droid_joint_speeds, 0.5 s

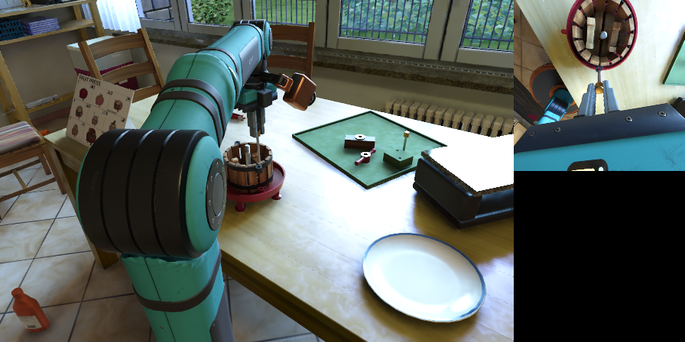R joints -47 -8 100 0 87 127, 413 383 1028, 1 0 -100, 98 17 1, 14. Camera -28 -317 1431, 44 72 -54, 83 -56 -6

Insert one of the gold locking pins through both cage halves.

[-0.01, 0.00, 0.06, 0.00, -0.05, 0.01, 0.93]
